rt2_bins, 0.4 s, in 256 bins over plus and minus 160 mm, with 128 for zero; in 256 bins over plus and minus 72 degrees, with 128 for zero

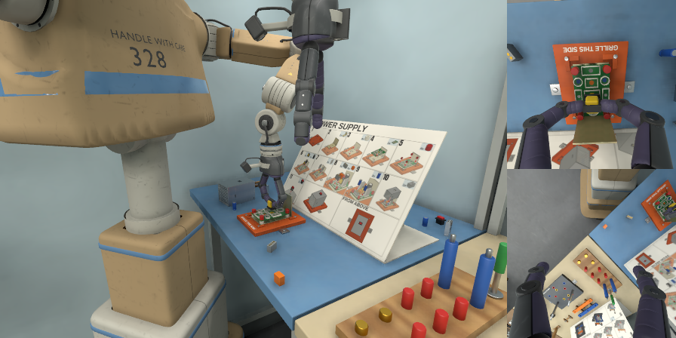R 393 -115 309, 0 0 -100, 0 100 0, 126, tips 0 -74 146, 0 74 147. L 251 192 47, 0 0 -100, -71 70 0, 19, tips 0 19 129, 0 -16 130. Base. Camera 441 -481 350, -33 91 -27, 94 33 -3

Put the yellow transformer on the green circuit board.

0 128 128 128 128 128 128 0 128 128 128 128 128 128 127 129 126 128 128 130 247 128 128 128 128 128 128 128 128 128
